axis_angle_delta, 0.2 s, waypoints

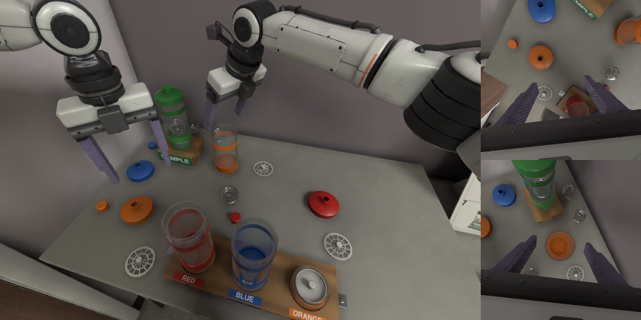R 626 76 194, 28 29 -91, 71 -70 0, 100. L 434 233 192, 0 -1 -100, 53 -85 1, 96. Base. Head 3 45. Camera 151 5 512, 70 4 -71, 5 -100 0

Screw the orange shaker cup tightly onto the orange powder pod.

right position: 0.2 0.3 -1.3; rotation: 0.51 -0.82 -0.25 1.1
left position: 0.6 0.7 -1.3; rotation: 0.20 0.02 -0.98 2.3
base: 0.0 0.0 0.0
